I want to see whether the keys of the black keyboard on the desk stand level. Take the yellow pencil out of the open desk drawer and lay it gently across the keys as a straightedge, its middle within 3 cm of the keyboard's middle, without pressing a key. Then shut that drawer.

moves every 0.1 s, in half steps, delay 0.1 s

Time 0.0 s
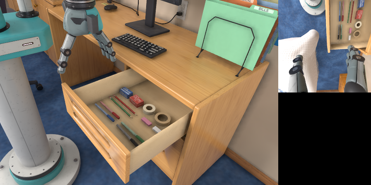C538 R472562359499600501577500564106t500436622i519562623m500562623r481562623

hold
Ri500502499r500502499
Ri500509496r500509496
Ri500512494r500512494
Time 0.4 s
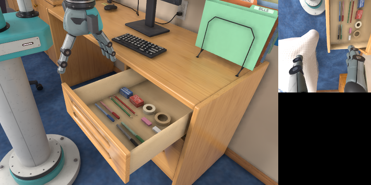C538 R472562359499600501577500564106t500436622i519565622m500562623r481565622

Ri500519488r500519488
Ri500515490r500515490
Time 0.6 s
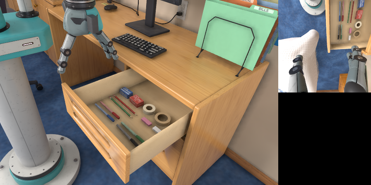C538 R472562359499600501577500564106t500436622i519574617m500562623r481574617

Ri500511492r500511492
Ri500506495r500506495
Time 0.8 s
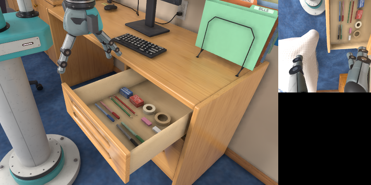C538 R472562359499600501577500564106t500436622i519584611m500562623r481584611

hold
hold
R506510508i500502498r500502498
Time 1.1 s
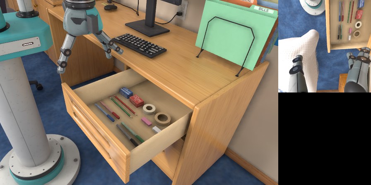C538 R472562359499600501577500564106t500436622i519585610m500562623r481585610

R515526519502500498500
R526544531504500496500
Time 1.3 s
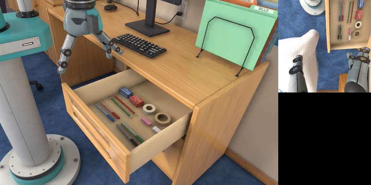C538 R473563360499600501577500564106t500436622i519585610m500562623r481585610

R535560542504500494500
R541570550504500494500
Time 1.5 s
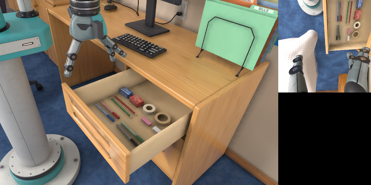C538 R476569364501600502577498564106t500436622i519585610m500562623r481585610

R541574552506500492500
R541574552506500492500
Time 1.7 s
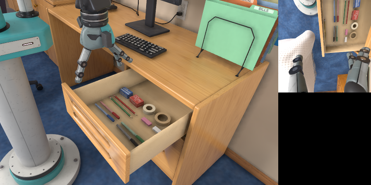C538 R480577370503600504577495564106t500436622i519585610m500562623r481585610

R541574550506500494500
R539578548506498494500
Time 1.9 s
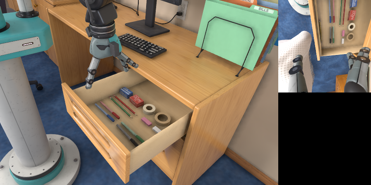C538 R485584375506600506577492564106t500436622i519585610m500562623r481585610

R535582542504500494500
R526584535504500494500
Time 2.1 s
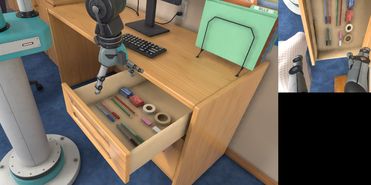C538 R489593380508599508576489564106t500436622i519585610m500562623r481585610

R517582523
R509580513
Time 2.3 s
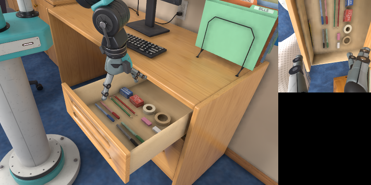C538 R491602384510599509576487564106t500436622i519585610m500562623r481585610

R505582510500500498500
R500578504
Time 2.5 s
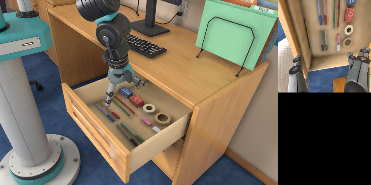C538 R492611385510599509576487564106t500436622i519585610m500562623r481585610

R498570500
R498548500
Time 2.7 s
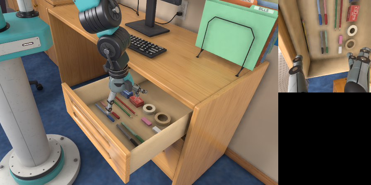C538 R492619385510599509576486564106t500436622i519585610m500562623r481585610

R498522500
hold
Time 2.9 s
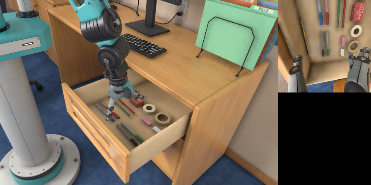C538 R492624385510599509576486564106t500436622i519585609m500562623r481585609

hold
R502502498
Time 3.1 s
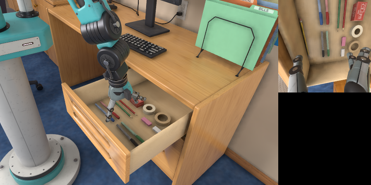C538 R492624385511599509576486564106t500436622i519585609m500562623r481585609

R511514485498500496500
R520530473494500494500
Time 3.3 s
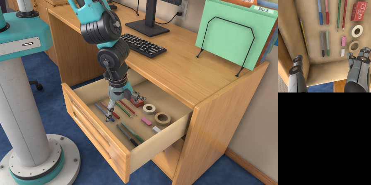C538 R492624385511599509576486564106t500436622i519585609m500562623r481585609

R530546460490502493500
R537552454489502491500
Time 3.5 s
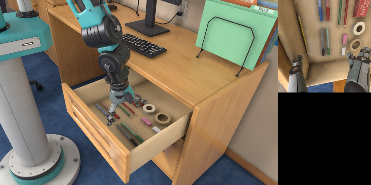C538 R495628381513599506576486564106t500436622i519585609m500562623r481585609

R537554452489502489500
R535552456487502491500
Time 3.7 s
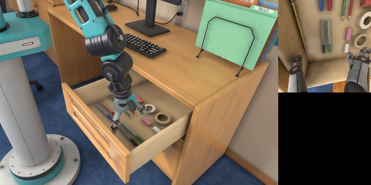C538 R499634376517599502576486564106t500436622i519585609m500562623r481585609

R528548464490502493500
R519538475494502492500
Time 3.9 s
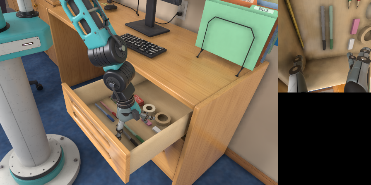C538 R503639371520598497576487564106t500436622i519585609m500562623r481585609

R511530481
R505528490498500498500
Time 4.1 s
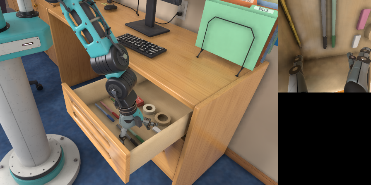C538 R504643369522597496576486564106t500436622i519585609m500562623r481585609

R502526492498500498500
R498524494
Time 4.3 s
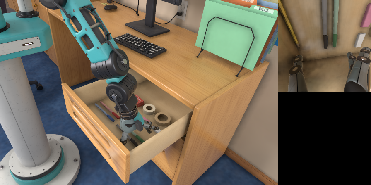C538 R505646368522597495576486564106t500436622i519585609m500562623r481585609

R498520496
R498520498
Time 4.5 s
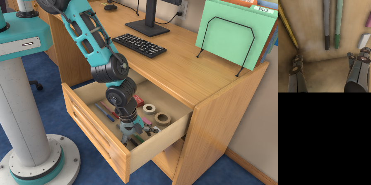C538 R505649367523597495576486564106t500436622i519585609m500562623r481585609

R498512498
hold
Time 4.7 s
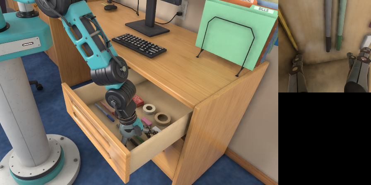C538 R504651367523597495576486564106t500436622i519585609m500562623r481585609

hold
R500500500
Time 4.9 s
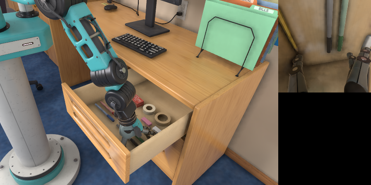C538 R504651367523597495576486564106t500436622i519585609m500562623r481585609

hold
R494500506500500502500
R489500515502500504500
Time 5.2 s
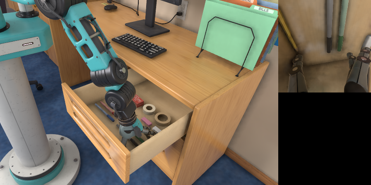C538 R504651367522597495576486564106t500436622i519585609m500562623r481585609

R485500519504500504500
R485500521506498504500
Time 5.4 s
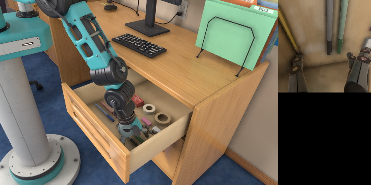C538 R502651369521598496576486563106t500436622i519585609m500562623r481585609

R487500523506498504500
R491500525504500504500
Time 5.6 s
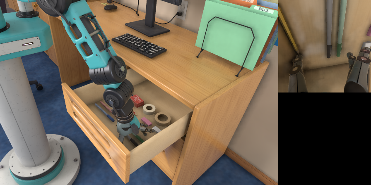C538 R501651372520598498576486564106t500436622i519585609m500562623r481585609

R498500526504500504500
R500500526504500504500
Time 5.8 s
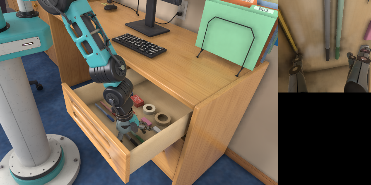C538 R500651375518598500576486564106t500436622i519585609m500562623r481585609

R501500524504498504500
R501500524504498504500
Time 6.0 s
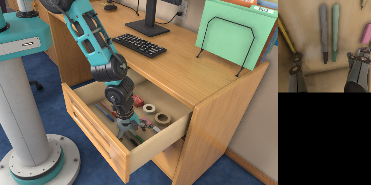C538 R500651377517598501576486564106t500436622i519585609m500562623r481585609

R499502522504500504500
R499502518
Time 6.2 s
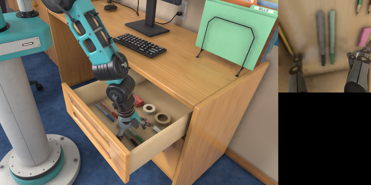C538 R500651380516599503576486564106t500436622i519585609m500562623r481585609

R501500510502500502500
hold
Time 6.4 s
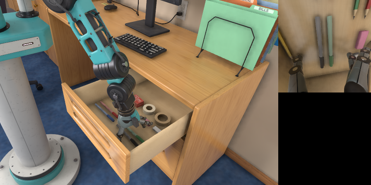C538 R500651381515599503576486563106t500436622i519585609m500562623r481585609

hold
hold
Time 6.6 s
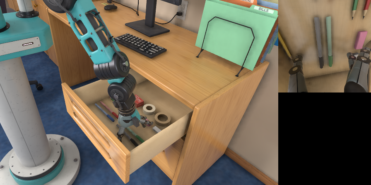C538 R501651381515599504576486563106t500436622i519585609m500562623r481585609

R503500490
R509500479
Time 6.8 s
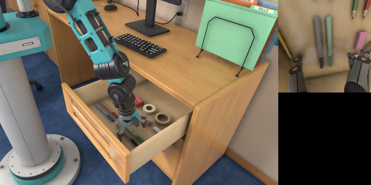C538 R501651380515599504576486563106t500436622i519585609m500562623r481585609

R508500473
R506500472
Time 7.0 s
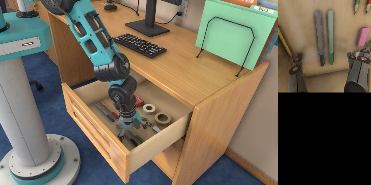C538 R502651377515599504576486564106t500436622i519585609m500562623r481585609

R498500474
R489500479
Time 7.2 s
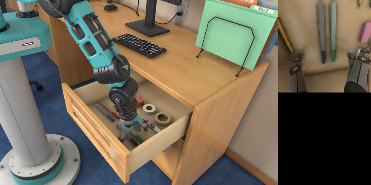C538 R502651374515599504576486563106t500436622i519585609m500562623r481585609

R485500487
R486500495
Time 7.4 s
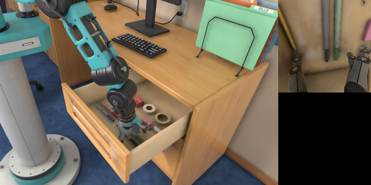C538 R500651373515599504576486563106t500436622i519585609m500562623r481585609

R488500505
R492500508
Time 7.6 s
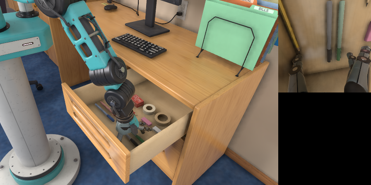C538 R499651373515599504576486563106t500436622i519585609m500562623r481585609

R493500512
R493500514
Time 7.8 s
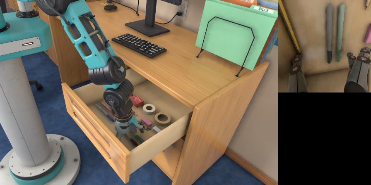C538 R498651374515599504576486563106t500436622i519585609m500562623r481585609

R491500517
R491500519
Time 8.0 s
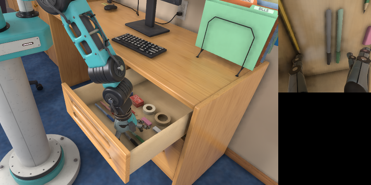C538 R497651376515599504576486563106t500436622i519585609m500562623r481585609

R493500518
R493500518
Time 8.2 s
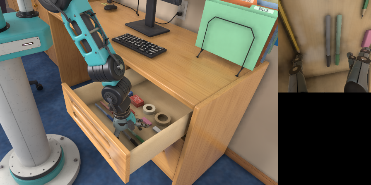C538 R496651378515599504576486563106t500436622i519585609m500562623r481585609

R491500517
R491500517
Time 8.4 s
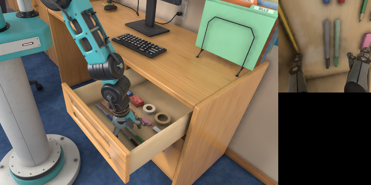C538 R495651380515599504576486563106t500436622i519585609m500562623r481585609

R493500514
R495502512
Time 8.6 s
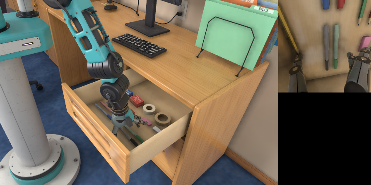C538 R495651382515599504576486563106t500436622i519585609m500562623r481585609

hold
hold
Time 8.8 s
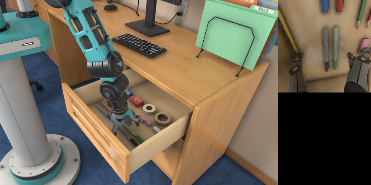C538 R494651382515599504576486563106t500436622i519585609m500562623r481585609

R500500502
hold
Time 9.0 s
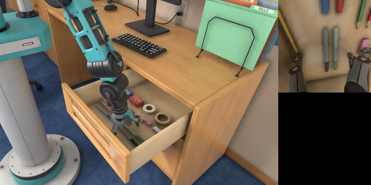C538 R494651383515599504576486563106t500436622i519585609m500562623r481585609

hold
hold
R495500490
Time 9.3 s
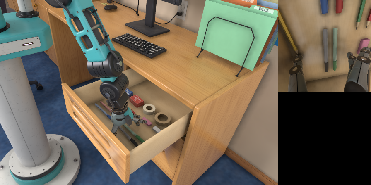C538 R494651383515599504576486563106t500436622i519585609m500562623r481585609

R491500483
R487500491
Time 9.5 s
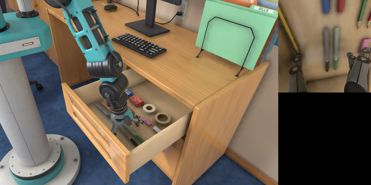C538 R493651381515599504576486563106t500436622i519585609m500562623r481585609

R488500505
R489500513
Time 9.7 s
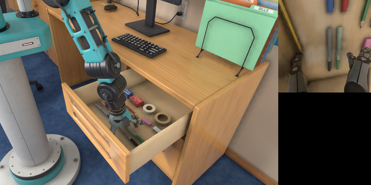C538 R492651381515599504576486563106t500436622i519585609m500562623r481585609

R487500515
R485500517502500502500
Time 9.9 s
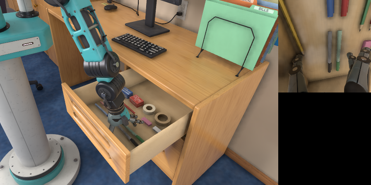C538 R491651383515599504576486563106t500436622i519585609m500562623r481585609

R483500521504498504500
R479500525504498504500
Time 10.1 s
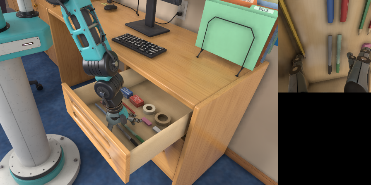C538 R489651385514599505576486564106t500436622i519585609m500562623r481585609

R478500527504500504500
R481500523506500504500
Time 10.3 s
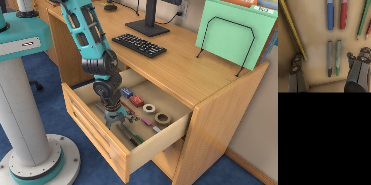C538 R486651388512599507576486564106t500436622i519585609m500562623r481585609

R485502519
R491502511502500502500
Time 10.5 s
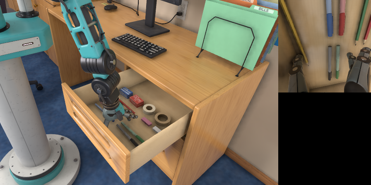C538 R485651390512599508576486563106t500436622i519585609m500562623r481585609

hold
hold
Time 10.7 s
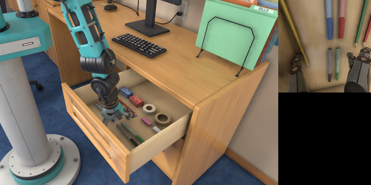C538 R484651391511599509576486563106t500436622i519585609m500562623r481585609

R500500500
R502500502
R509500510
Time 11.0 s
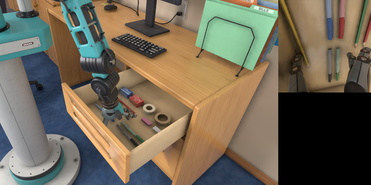C538 R484651391511599509576486563106t500436622i519585609m500562623r481585609

R517500517
R521500523
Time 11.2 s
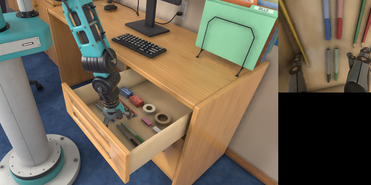C538 R486651393511599509576486563106t500436622i519585609m500562623r481585609

R520500525
R496500526502500502500
